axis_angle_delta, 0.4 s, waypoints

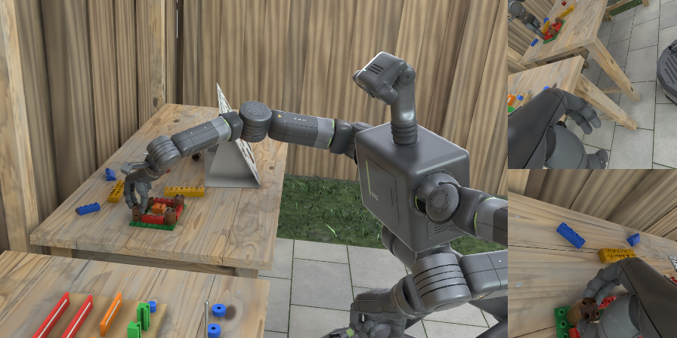R 745 -277 51, 1 -1 -100, 47 -88 2, 25, tips 15 25 124, 24 65 125, 6 65 125, -10 43 56, -22 42 51. L 387 438 106, 0 0 -100, -26 96 0, 28, tips 15 -25 124, 24 -68 125, 6 -68 125, -10 -40 66, -21 -39 60. Base. Camera 845 1053 724, -29 -88 -38, -95 29 6

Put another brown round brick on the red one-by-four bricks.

right position: -0.1 0.0 -1.5; rotation: 0.39 0.85 -0.34 0.1; gripper: 0.9; thumb: 0.2 2.2 -0.7; index: -0.1 -1.1 -0.4; middle: 0.0 -0.9 -0.4; ring: 0.0 0.0 0.0; little: 0.0 0.0 0.0
left position: 0.0 0.0 0.0; gripper: 2.8; thumb: 0.0 0.0 0.0; index: 0.0 0.1 0.0; middle: 0.0 0.0 0.0; ring: 0.0 0.0 0.0; little: 0.0 0.0 0.0
base: 0.0 0.0 0.0
